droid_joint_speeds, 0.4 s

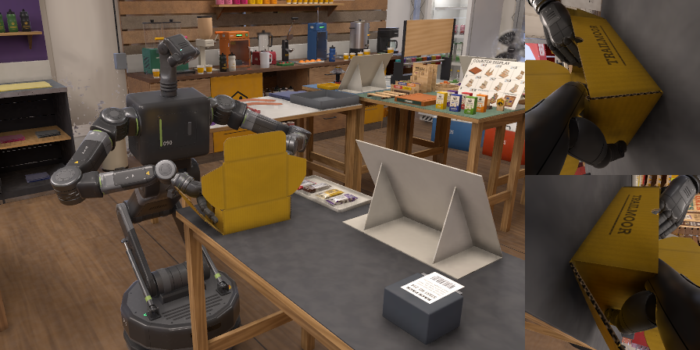R joints 67 44 -70 116 35 -44 -23, 552 -66 30, 77 -3 -64, 7 100 4, 0, tips 9 37 124, 17 49 125, 4 50 124, -12 54 120, -29 50 109. L joints 61 52 -53 108 77 -49 -64, 558 152 37, 67 -5 -74, 8 100 0, 33, tips 14 -24 124, 21 -74 125, 4 -70 125, -12 -70 121, -27 -72 110. Torso joints 187. Base. Camera 1795 -678 643, -80 50 -32, 53 84 -2

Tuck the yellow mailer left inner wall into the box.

[0.00, 0.00, 0.00, 0.00, 0.00, 0.00, 0.00, 1.00, 0.000, 0.000, 0.000, 0.000, 0.000, 0.000, 0.000, 0.000, 0.000, 0.000, 0.000, 0.000, 0.000, 0.000, 0.000, -0.06, 0.02, 0.04, -0.02, 0.11, 0.09, -0.08, 0.75, 0.000, -0.017, -0.002, 0.000, -0.003, 0.000, -0.001, -0.005, 0.000, 0.000, 0.014, 0.000, 0.000, 0.018, 0.000, 0.000, 0.000, 0.000, 0.000]
